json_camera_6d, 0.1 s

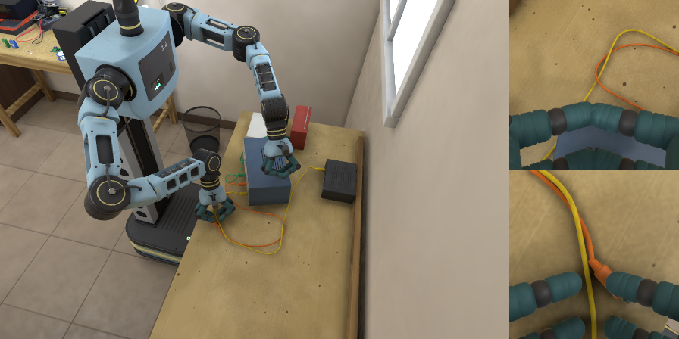R -127 169 1087, 8 88 46, -96 19 -19, 15, tips 19 -16 109, 19 16 109, -19 15 108, -19 -15 108. L 86 30 1029, 13 94 31, -97 18 -16, 0, tips 19 3 108, 19 -6 110, -19 -5 107, -19 5 107. Base. Camera 946, 2 -64 -77
{"right": {"position": [-0.127, 0.169, 1.087], "rotation": [0.252, 0.432, -0.866, -0.964, 0.190, -0.185], "gripper": 0.015, "thumb": [0.019, -0.016, 0.109], "index": [0.019, 0.016, 0.109], "middle": [-0.019, 0.015, 0.108], "ring": [-0.019, -0.015, 0.108]}, "left": {"position": [0.086, 0.030, 1.029], "rotation": [0.204, 0.277, -0.939, -0.970, 0.184, -0.156], "gripper": 0.000, "thumb": [0.019, 0.003, 0.108], "index": [0.019, -0.006, 0.110], "middle": [-0.019, -0.005, 0.107], "ring": [-0.019, 0.005, 0.107]}, "base": [0.000, 0.000, 0.000]}

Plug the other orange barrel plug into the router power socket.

{"right": {"position": [-0.127, 0.171, 1.089], "rotation": [0.253, 0.430, -0.867, -0.964, 0.191, -0.187], "gripper": 0.008, "thumb": [0.019, -0.011, 0.109], "index": [0.019, 0.011, 0.109], "middle": [-0.019, 0.011, 0.109], "ring": [-0.019, -0.011, 0.109]}, "left": {"position": [0.086, 0.030, 1.029], "rotation": [0.204, 0.277, -0.939, -0.970, 0.184, -0.157], "gripper": 0.000, "thumb": [0.019, -0.008, 0.098], "index": [0.019, 0.013, 0.091], "middle": [-0.019, 0.010, 0.093], "ring": [-0.019, -0.010, 0.094]}, "base": [0.000, 0.000, 0.000]}
